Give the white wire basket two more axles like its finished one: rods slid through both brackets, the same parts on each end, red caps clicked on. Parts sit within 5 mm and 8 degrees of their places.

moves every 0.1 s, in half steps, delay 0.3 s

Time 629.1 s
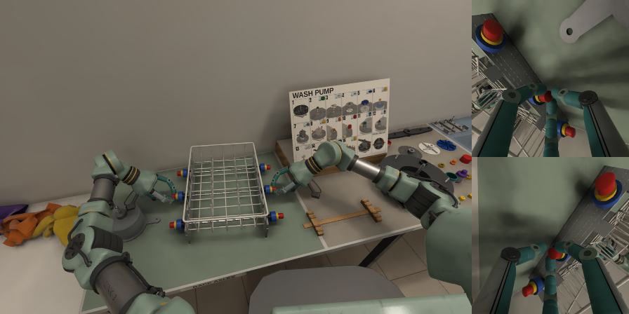C544 R538667381429571494430429495017t500484647i515508647m486508646e631627335 L440667374563578504422563496013t500511644i516494645m485494646e422620303

R502488496502500502500i494501497m505501497 L504490496i503496501
R502478496i495501499m504501499 L504482496i502498500
R502468496i496501499m503501499 L506472497i501499500
R498462498i497501500m503501500 L509468495
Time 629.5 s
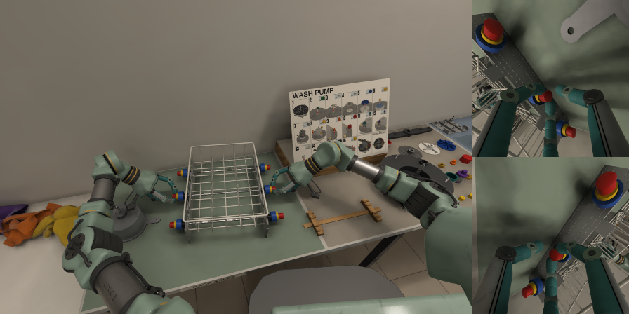C544 R538667381429571494430429495023t500479647i515511644m486510644e631627335 L441667374563578504422563496024t500520646i518491646m482490647e422621303

R494472497i501500501m496500502 L515474495
R490482497i506499502m494500503 L518484498
R488492497i506499502m494500502 L522490500498500500500
R486496497 L522496500
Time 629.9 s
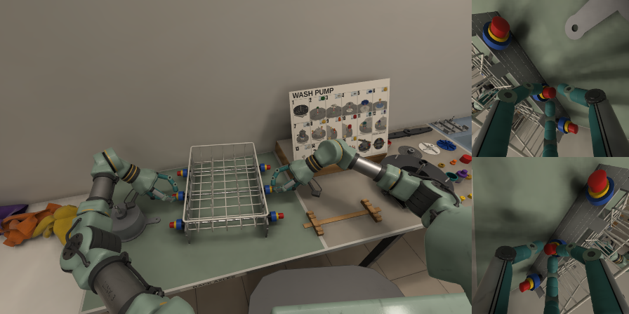C544 R538664381429570495430429494021t500478647i512512644m488511643e632626336 L441664374563578504422563496029t500522647i519489646m481489647e421619303

R486498497i503500501m498500501 L522496498
R484496496 L522496498500500500500
R480498494 L524498498
R479498494 L526500499t500496499
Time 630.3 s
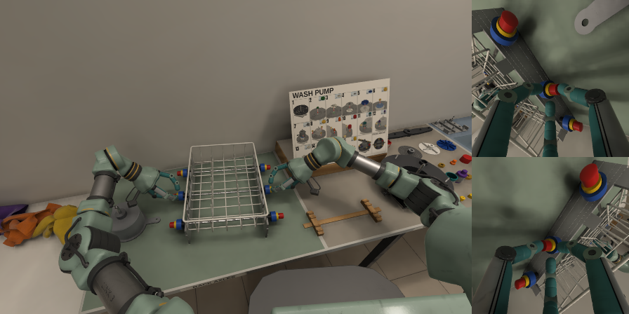C544 R536662381429570495430429494027t500478647i518511646m482511646e631625337 L443662375563578504422563495029t500523647i519489646m481489647e421619303

R479500494 L526500499t500494499
Rt500505499 Lt500492498
Rt500507499 Lt500490498
Rt500508499 Lt500489498
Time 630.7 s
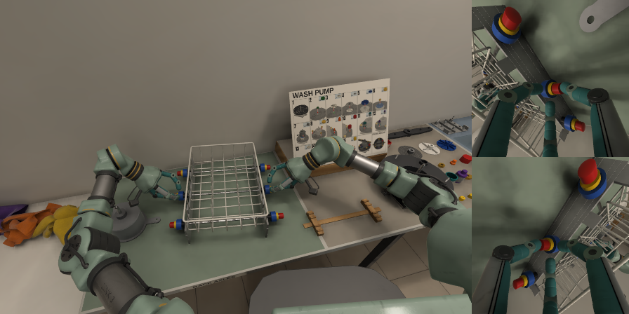C544 R535661381429571495429429494031t500474647i519511646m481511647e629624337 L445661374562579504422562495032t500527648i519489646m481489647e421620302

Rt500509499 Lt500488497
Rt500510498 Lt500487497
Rt500511498 Lt500486496
R477504492 L526502501t500485496
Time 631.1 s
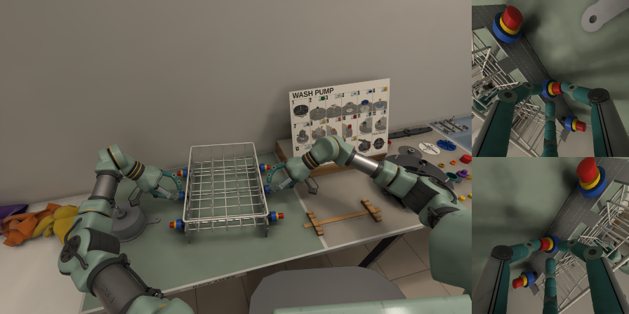C544 R535661381430571495429430495031t500473647i519511646m481511647e629624337 L445661374561579504421561494033t500528648i519489646m481489647e421620302

R471502491t500512497 L532502501t500484496
R465502490 L538500502t500484495e515520510
R461502490t500513497 L542500502t500483495
R457502490 L544502502t500481494
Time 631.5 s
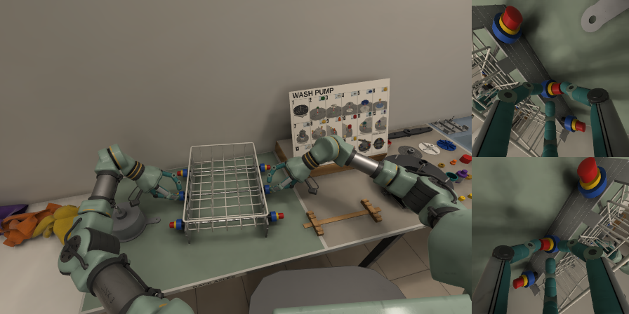C544 R535661381430572495429430495030t500474647i519511646m481511647e629624337 L445661374561579504421561494032t500527648i519489646m481489647e421620302

R455502489t500515496 L546502503t500480494
Rt500517496 Lt500477493
Rt500519495 Lt500476492
Rt500520495 Lt500474491
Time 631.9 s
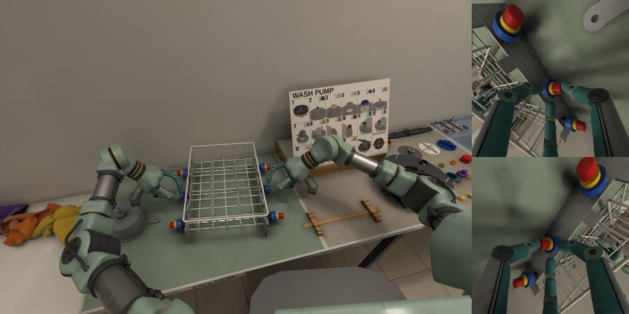C544 R534661381431573496428431495031t500473648i519511646m481511647e628623338 L446661374559580505420560494033t500529648i519489646m481489647e421621302

Rt500522494 Lt500472490
R459506488t500523494 Lt500471490
Rt500524493 Lt500470489
Rt500525492 L544504500t500469488
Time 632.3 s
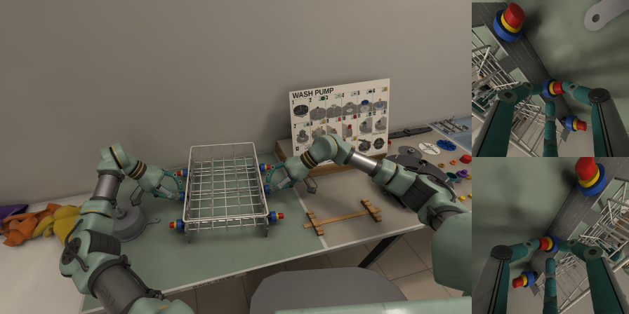C544 R534661381432573496427432496032t500471648i519511646m481511647e628623338 L446661374558581505419559493034t500530649i519489646m481489647e421621302

Rt500525492 Lt500468488
R461504484t500522492i503502500m497502500 L544504500t500472488i503498500m497498499
R487502487t500513494i511506500m489506500 L520504498t500480490i511494500m490494499
R519502488t500507495i513508500m487507500 L488502497t500485491i513493500m487493500
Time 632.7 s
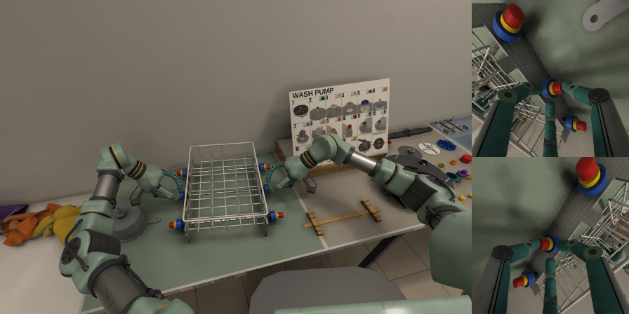C544 R534661382432573496427432495032t500473648i519511646m481511647e627623339 L446661375558581505419558493034t500529648i519489646m481489647e421621302

R537498490499496510500t500504496 L468498495t500488492
R549490493499496506500t500502498 L458488494t500492495
R551470491500494496500t500497500 L457468486502506504500t500501499
R544448482502488482500t500488503i501500500m499501500 L466448477501510514500t500516505
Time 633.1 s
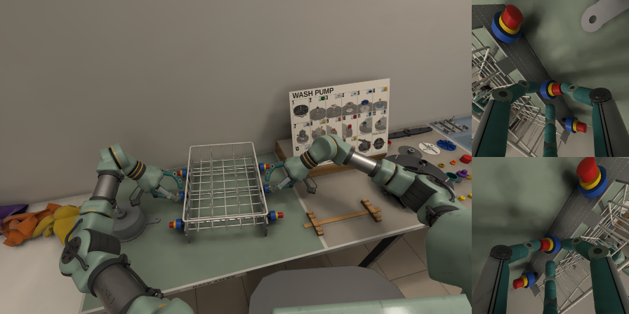C544 R534661382432573496427432495040t500474646i525514646m475515647e628623338 L445662374559581504420559494041t500528646i525485647m475485646e421621302

R533418471505480466500t500487503 L477420466501520528500t500518506
R526392458509474451500t500490502 L484394454502526540500t500515505
R521374450512468443500 L491374447503532549500
R521368446514466437500 L494368441505534551500
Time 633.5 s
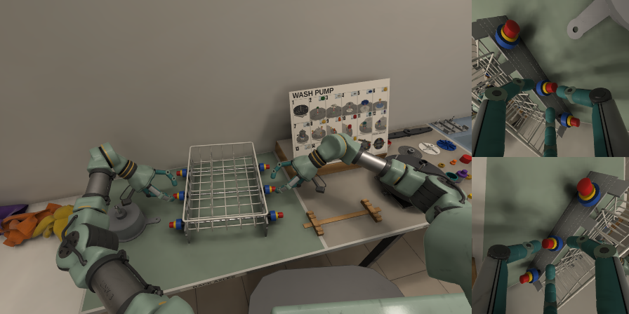C544 R541659380432573493428432492052t500472644i532519646m468519647e634621337 L439659373560580502420561497049t500523642i533481647m468481647e420616303

R519378448516468443500t500499500 L495378445505532549500
R519394454515474449500 L497392451506528543500
R516418463512480461500 L498416462505522533500
R513436473511484471500 L501434470504518524500
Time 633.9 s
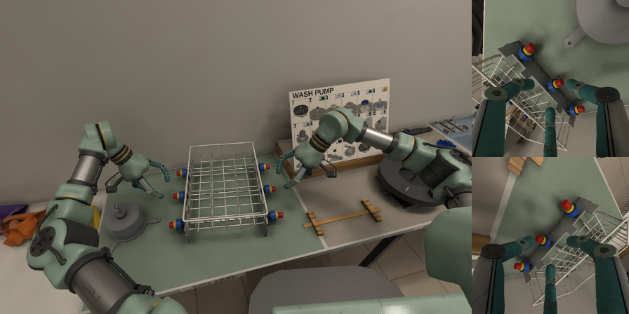C544 R545644375452587489416450479059t500463646i533519646m468519647e630599342 L436645367544590497411544508059t500537647i533481647m467481647e415604299

R508458483506488480500 L500458480502512516500
hold
hold
hold
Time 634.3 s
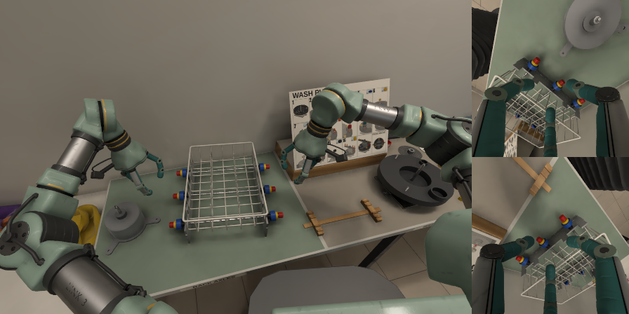C544 R548629368477597492410476464059t500462646i533519646m467519647e624580342 L434629360522597495405523523059t500537647i533481647m467481647e413593296

hold
hold
hold
hold
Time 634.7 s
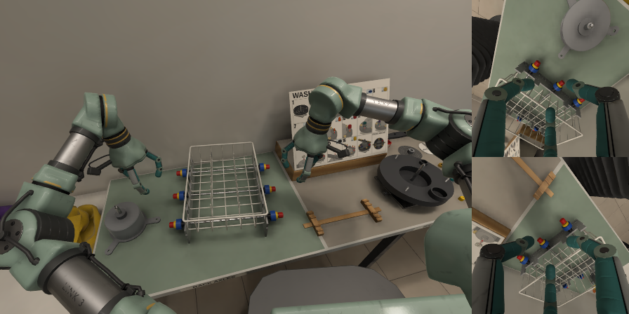C544 R549625367484598493410483460059t500462646i533519646m467519647e622576342 L434625359517598495405517527059t500537647i533481647m467481647e413591296

hold
hold
hold
hold
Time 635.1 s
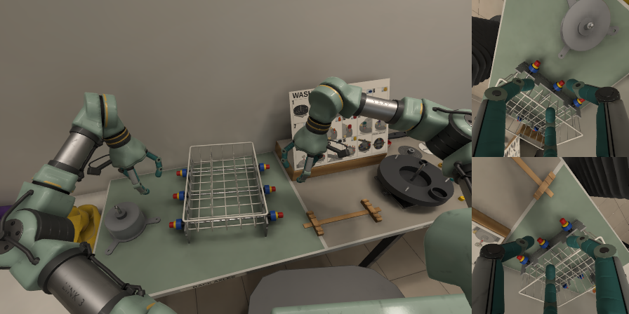C544 R549625367484598493410483460059t500462646i533519646m467519647e622576342 L434625359517598495405517527059t500537647i533481647m467481647e413591296

hold
hold
hold
hold
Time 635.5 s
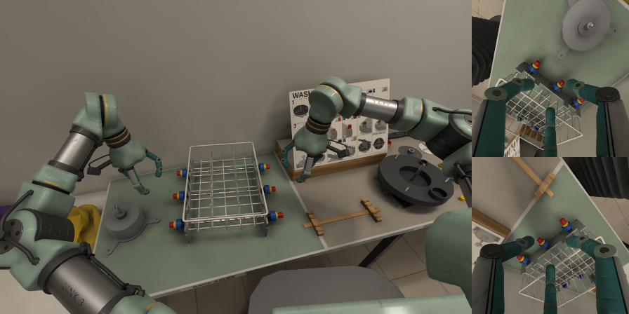C544 R548625367484598493410483460059t500462646i533519646m467519647e622576342 L434625359517598495405517527059t500537647i533481647m467481647e413591296

done
